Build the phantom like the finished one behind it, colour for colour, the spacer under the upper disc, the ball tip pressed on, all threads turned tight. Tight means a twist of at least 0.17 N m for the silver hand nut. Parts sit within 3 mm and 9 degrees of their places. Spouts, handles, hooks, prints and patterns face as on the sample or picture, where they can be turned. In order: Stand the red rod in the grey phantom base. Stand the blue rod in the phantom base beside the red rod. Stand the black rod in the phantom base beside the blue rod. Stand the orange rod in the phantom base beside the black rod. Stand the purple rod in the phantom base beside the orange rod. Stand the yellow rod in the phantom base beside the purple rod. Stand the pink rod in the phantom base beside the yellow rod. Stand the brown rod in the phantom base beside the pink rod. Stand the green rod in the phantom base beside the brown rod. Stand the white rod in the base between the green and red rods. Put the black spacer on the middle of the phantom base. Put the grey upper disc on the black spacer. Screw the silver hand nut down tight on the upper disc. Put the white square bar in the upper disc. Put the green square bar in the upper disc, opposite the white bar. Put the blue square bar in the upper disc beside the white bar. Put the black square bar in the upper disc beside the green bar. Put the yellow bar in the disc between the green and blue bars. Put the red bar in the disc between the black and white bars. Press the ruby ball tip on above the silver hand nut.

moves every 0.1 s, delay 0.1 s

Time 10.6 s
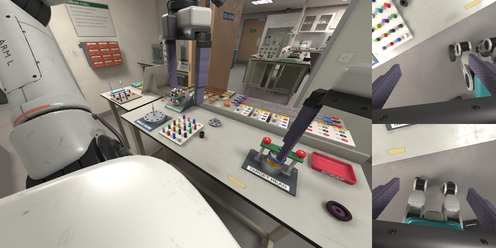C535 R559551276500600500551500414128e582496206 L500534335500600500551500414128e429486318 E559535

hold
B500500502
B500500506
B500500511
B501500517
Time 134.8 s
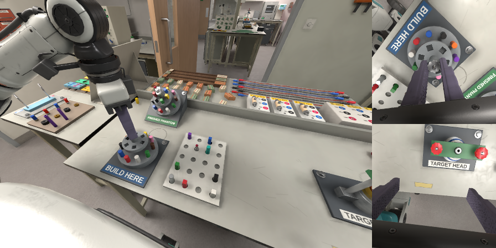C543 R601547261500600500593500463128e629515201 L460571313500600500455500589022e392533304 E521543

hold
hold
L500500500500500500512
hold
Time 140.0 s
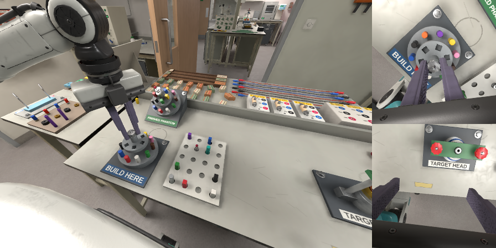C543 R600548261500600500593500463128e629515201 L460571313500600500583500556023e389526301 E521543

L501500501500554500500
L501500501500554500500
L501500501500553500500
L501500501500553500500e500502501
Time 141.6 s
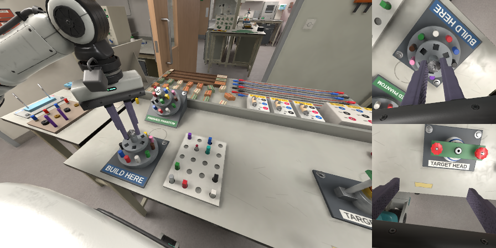C543 R601548261500600500593500463128e629515201 L459571313500600500409500459023e391531303 E521543

L501500499499554500500
L501500499499554500500e499501500
L501500499499554500500
L501500499500554500500
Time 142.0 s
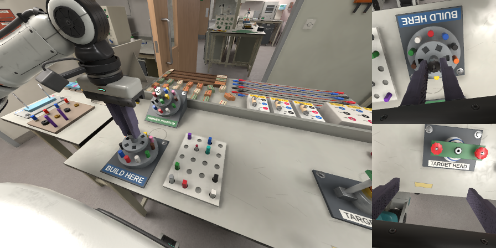C543 R601548261500600500593500463128e629515201 L460571313500600500408500540023e391532303 E521543

L501500499500554500500
L501500499500550500500
L500500499500531500500
L500500499500511500500
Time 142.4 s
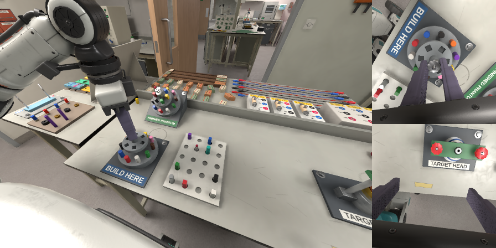C543 R601548261500600500593500463128e629515201 L460571313500600500460500592023e392534304 E521543

hold
hold
L500500500500499500512
hold
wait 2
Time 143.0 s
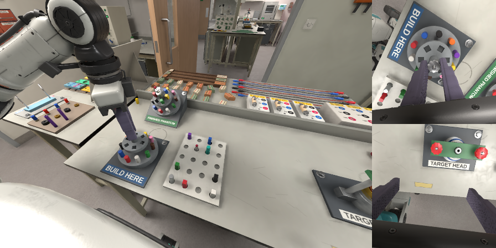C543 R601548261500600500593500463128e629515201 L460571313500600500464500593023e391534304 E521543

hold
hold
L500500500500496500500
L500500500500477500500
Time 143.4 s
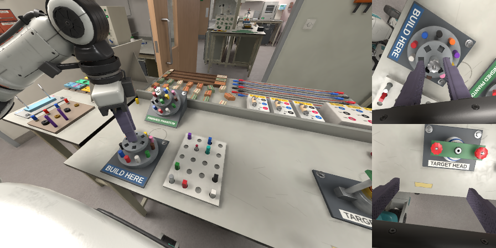C543 R600548261500600500593500463128e629515201 L460571313500600500463500593035e391534304 E521543

L500500500500457500500e498495498
L500500500500448500500
L500500500500446500500
L500500500500446500500
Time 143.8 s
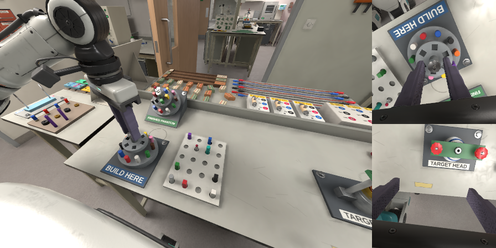C543 R600548261500600500593500463128e629515201 L460571313500600500415500552035e391533304 E521543

L500500500500447500500e498495498
L500500500500447499500
L500500499500446500500
L500500499499446500500
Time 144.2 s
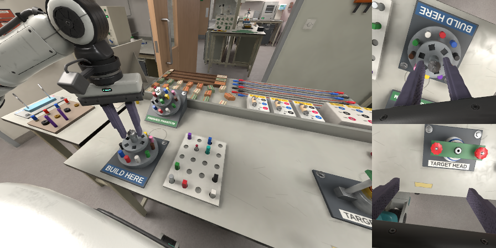C543 R600548261500600500593500463128e629515201 L460571313500600500404500473035e390531303 E521543

L501500500500446500500
L500500500500446500500e499495498
L500500500500446500500
L500500500500446500500
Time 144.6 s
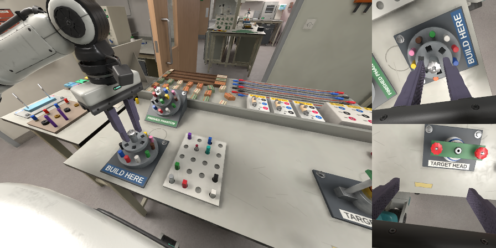C543 R601548261500600500593500463128e629515201 L460571313500600500456500410035e390530302 E521543

L500500500500447500500
L500500500500446500500
L500500500500446500500e497494497
L500500500500446500500
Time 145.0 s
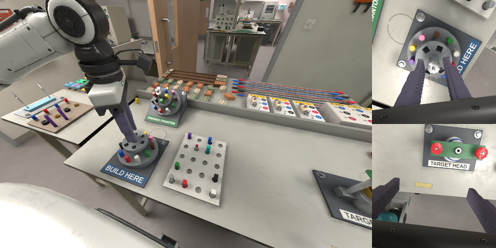C543 R600547261500600500593500463128e629515201 L460571313500600500536500407035e390529302 E521543

L500499500500446500500
L500500500500447500500
L500500500500447500500
L500500500500446499500
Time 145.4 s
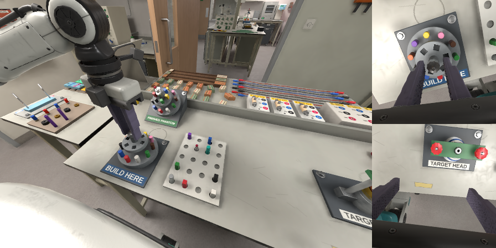C543 R600548261500600500593500463128e629515201 L460571313500600500593500463035e389527301 E521543

L500500500500446499500e498496497
L500500500499446500500
L500500500500446500500
L500500500500446500500
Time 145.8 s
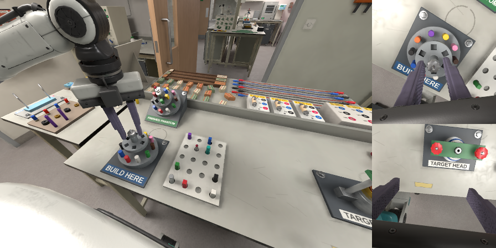C543 R600548261500600500593500463128e629515201 L460571313500600500590500544035e389526301 E521543

L500500500500446500500
L500500500500446500500e498494497
L500500500500450500500
L500499500500470499500
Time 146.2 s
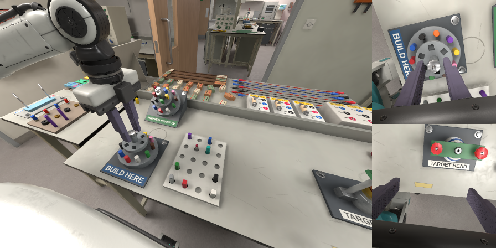C543 R601548261500600500593500463128e629515201 L460571313500600500529500596035e389524300 E521543

L500500500500490499500
hold
L500500500500500500481
hold
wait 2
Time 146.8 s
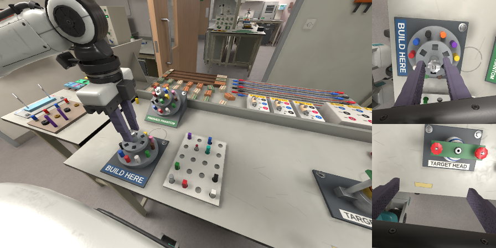C543 R600548261500600500593500463128e629515201 L460571313501600500511500599035e388524300 E521543

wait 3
L500500500500500500492
hold
hold
L500500500500523500500
L500500500500546500500
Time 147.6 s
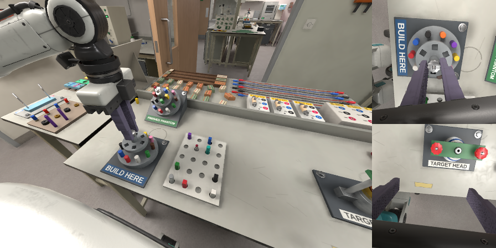C543 R600548261500600500593500463128e629515201 L460571313501600500511500599023e388524300 E521543

L500500500500553500500
L500500500501554500500
L500500500501554500500e501502501
L500500500500554500500
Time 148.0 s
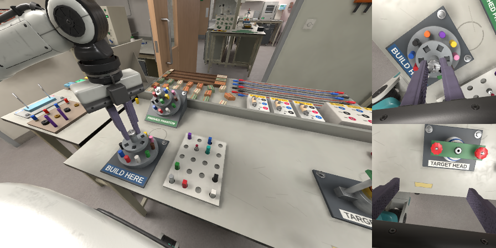C543 R600548261500600500593500463128e629515201 L460571313500600500577500564023e389526300 E521543

L501500500500554500500
L501500500501554500500e501501501
L501500500500554500500
L501500500500554500500
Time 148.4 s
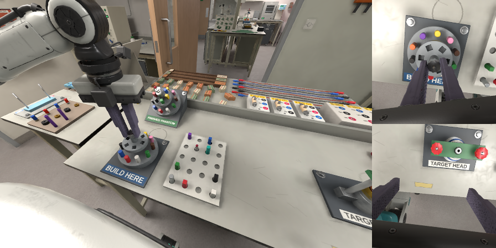C543 R601548261500600500593500463128e629515201 L460571313500600500599500487023e389527301 E521543

L501500500500554500500
L501500500500554500500e501501501
L501500500500554500500
L501500500500554500500
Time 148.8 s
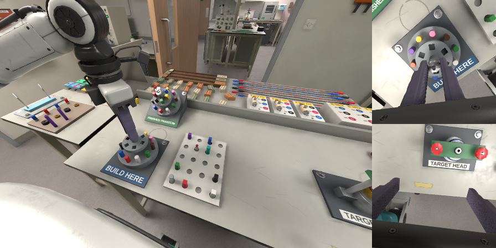C543 R601548261500600500593500463128e629515201 L459571313500600500557500418023e390528302 E521543

L502500500500554500500
L502500500500553500500
L502500500500553499500e500501500
L502500500500554499500
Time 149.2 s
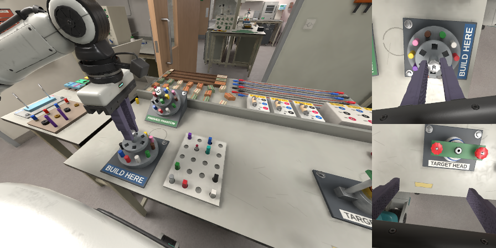C543 R601548261500600500593500463128e629515201 L459571313500600500478500402023e390530303 E521543

L502500500500554499500
L501500499500554500500
L501500499500554500500e501502501
L501500499500554500500
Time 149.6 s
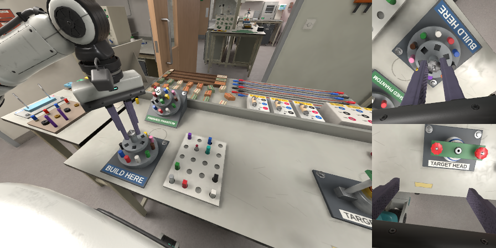C543 R601548261500600500593500463128e629515201 L459571313500600500414500450023e391531303 E521543

L501500499500554500500
L501500499500554500500
L501500499500554500500e499502500
L501500499500554500500
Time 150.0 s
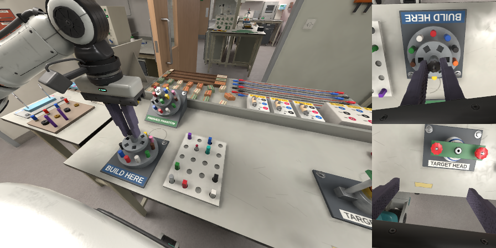C543 R601548261500600500593500463128e629515201 L460571313500600501405500530023e391533303 E521543

L501500499500554500500
L501500499500551500500
L500500499500531500500
L500500499500510500500
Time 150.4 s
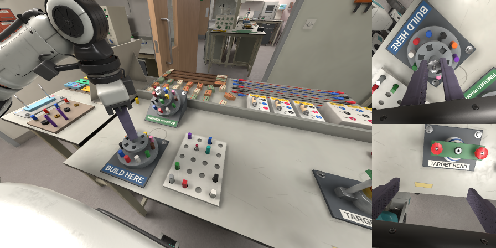C543 R601547261500600500593500463128e629515201 L460571313500600500456500590023e391534304 E521543

hold
hold
L500500500500500500511
hold
hold
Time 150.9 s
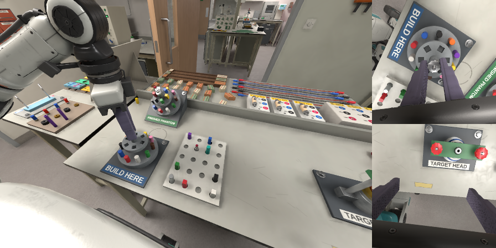C543 R600547261500600500593500463128e629514201 L460571313500600500465500593023e391534304 E521543

hold
L500500500500488500500
L500500500500467500500e498495498
L500500500500453500500
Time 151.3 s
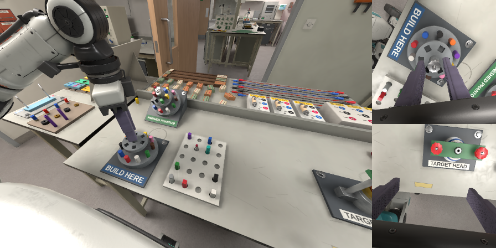C543 R600547261500600500593500463128e629514201 L460571313500600500458500591034e391534304 E521543

L500500500500450500500
L500501500499450500500
L500500500500449500500
L500500500500449500500e497494497
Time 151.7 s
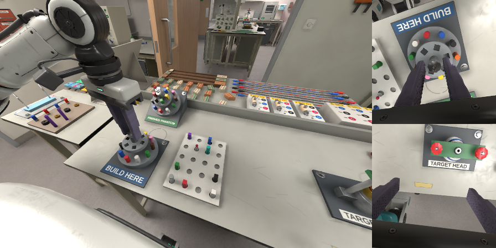C543 R600548261500600500593500463128e629515201 L460571313500600500408500538034e391533303 E521543

L501500499500449500500
L500500500500449500500
L500500500500449500500
L500500500500449500500
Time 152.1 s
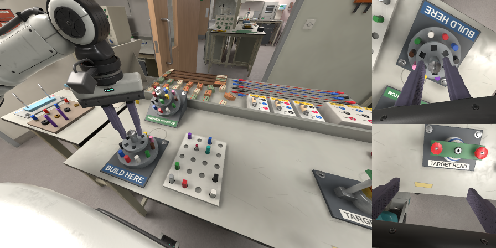C543 R601548261500600500593500463128e629515201 L460571313500600500408500461034e390531303 E521543

L500500500500450500500
L500500500500449500500
L500500500500449500500e499494498
L500500500500449500500
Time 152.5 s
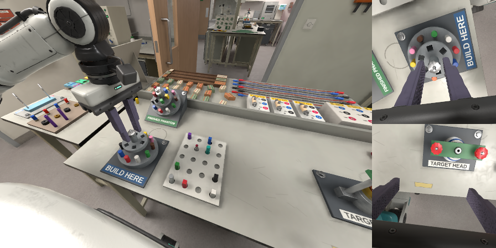C543 R600547261500600500593500463128e629515201 L460571313500600500462500408034e390530303 E521543

L500499500500449500500
L500500500500449500500
L500500500500449500500
L500500500500450499500
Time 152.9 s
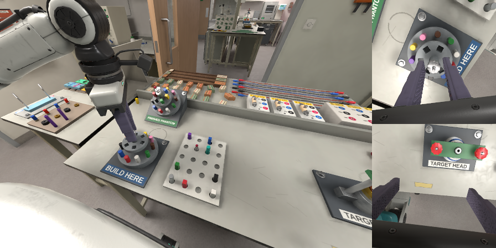C543 R600548261500600500593500463128e629515201 L460571313500600500538500408034e390528302 E521543

L500500500500450499500e498496497
L500500500500449500500
L500500500499449500500
L500500500499461500500
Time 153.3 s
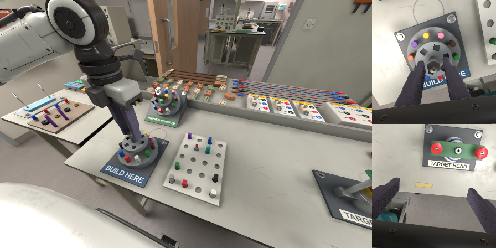C543 R601548261500600500593500463128e629515201 L460571313500600501592500461034e389527301 E521543

L500500500500481500500
hold
hold
L500500500500501500482
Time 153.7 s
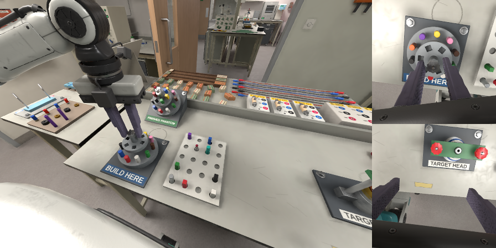C543 R600548261500600500593500463128e629515201 L460571313500600500600500497034e389527301 E521543

hold
hold
hold
hold
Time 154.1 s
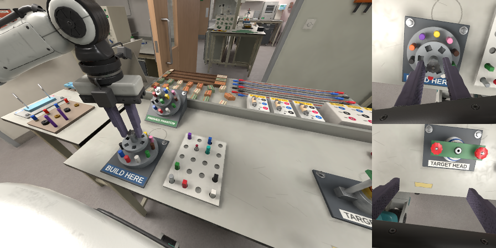C543 R600548261500600500593500463128e629515201 L460571313500600500600500496034e389527301 E521543

hold
hold
L501500500500500499492
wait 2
L501500500500522500500
L501500500500543500500e500500500
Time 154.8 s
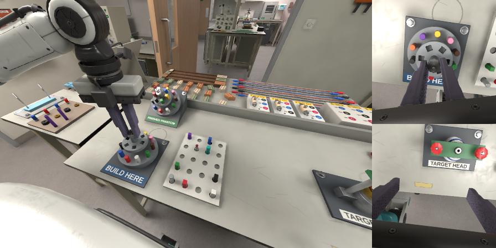C543 R601548261500600500593500463128e629515201 L460571313500600500600500496023e389527301 E521543

L501500500500550500500
L501500500500551500500
L501500500500552500500
L501500500500552500500
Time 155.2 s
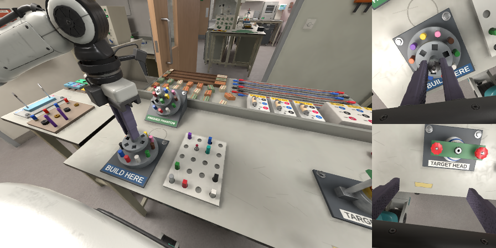C543 R601547261500600500593500463128e629514201 L460571313500600500573500432023e389528301 E521543

L501500500500551500500e501501501
L501500500500551500500
L501500500500552500500
L501500500500550500500
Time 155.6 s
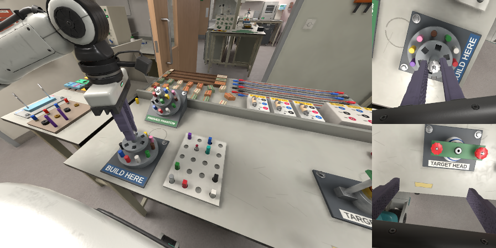C543 R600547261500600500593500463128e629515201 L460571313500600500504500400023e390529302 E521543

L501500500500537500500
L501500500500524500500
L501500500500518500500e501498500
L501500500500517500500
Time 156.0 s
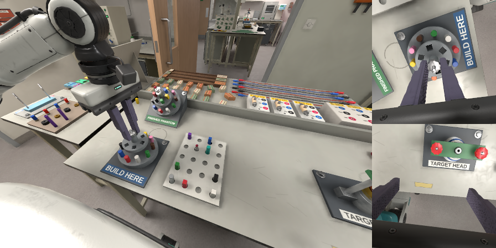C543 R601548261500600500593500463128e629515201 L460571313500600500449500414023e390530303 E521543

L501500500500517500500
L501500500500520500500
L501500500500532500500
L501500500500545500500
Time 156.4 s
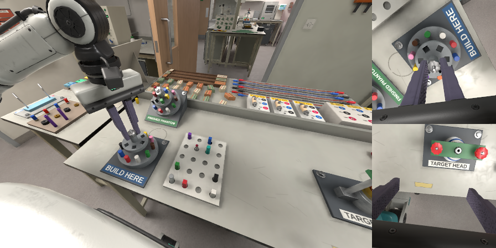C543 R601547261500600500593500463128e629515201 L460571313500600500428500431023e390530303 E521543

L501500500500550500500e499501500
L501500500500551500500
L501500500500551500500
L501500500500551500500
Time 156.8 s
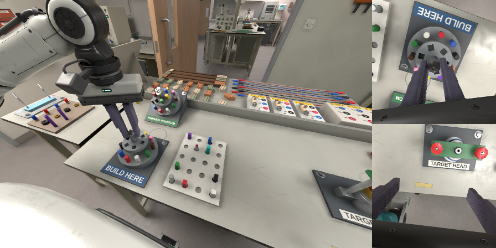C543 R600548261500600500593500463128e629515201 L460571313500600500400500496023e390531303 E521543

L501500500500551500500
L501500500500549500500
L501500500500537500500e502500501
L501500500500524500500
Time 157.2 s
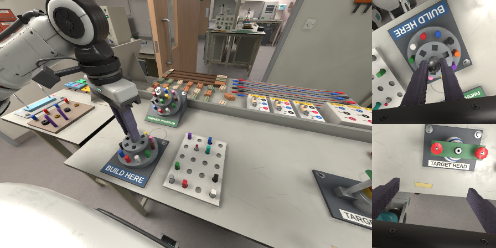C543 R601548261500600500593500463128e629515201 L460571313500600500425500567023e391533304 E521543

L501500500500518500500
L501500500500517500500
L501500500500517500500
L500500499500516500500
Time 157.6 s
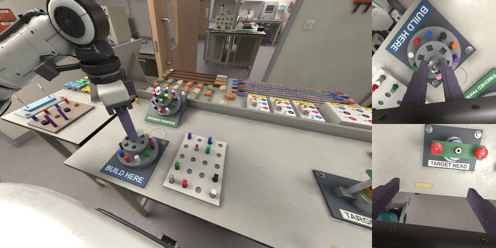C543 R601547261500600500593500463128e629514201 L460571313500600500450500587023e391533304 E521543

L500500499500510500504
hold
hold
hold
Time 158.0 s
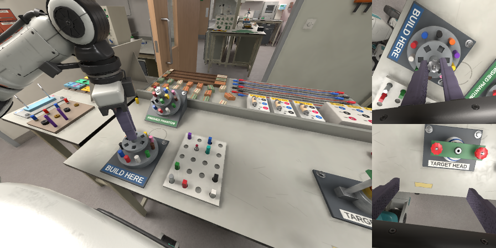C543 R601547261500600500593500463128e629514201 L460571313500600500464500593022e391534304 E521543

hold
hold
L500500499500500500512
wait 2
L500500501
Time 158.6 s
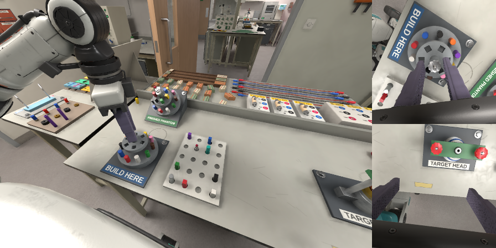C543 R600547261500600500593500463128e629515201 L460571313500600500464500593034e391534304 E521543

L500500501500488500500
L500500500500467500500
L500500500500452500500e498495498
L500500500500448500500
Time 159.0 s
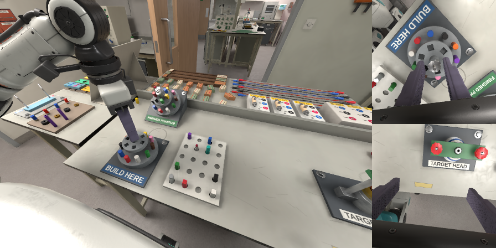C543 R600547261500600500593500463128e629515201 L460571313500600500436500576034e391534304 E521543

L500500500500448500500
L500500500500448500500
L500500500500448500500
L500500500500448500500e498496498
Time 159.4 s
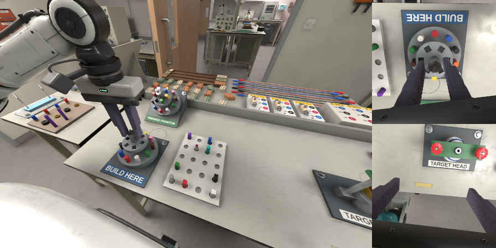C543 R600548261500600500593500463128e629515201 L460571313500600500400500507034e391532303 E521543

L500500500500449500500
L500499500500449500500
L500500500500448500500
L500500500500448500500e499494498
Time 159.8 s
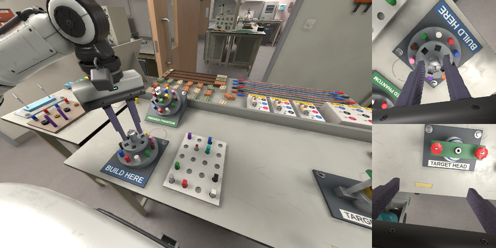C543 R601547261500600500593500463128e629514201 L460571313500600500425500434034e390531303 E521543

L500500500500460500500
L500500500500481500500
hold
hold
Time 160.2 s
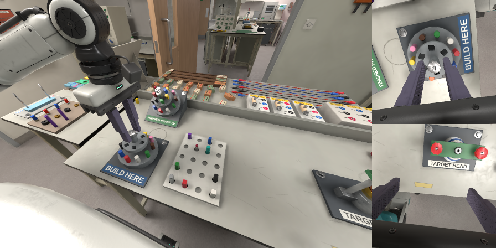C543 R600548261500600500593500463128e629515201 L460571313500600500464500407034e390529302 E521543

L500500500500500500466
hold
hold
hold
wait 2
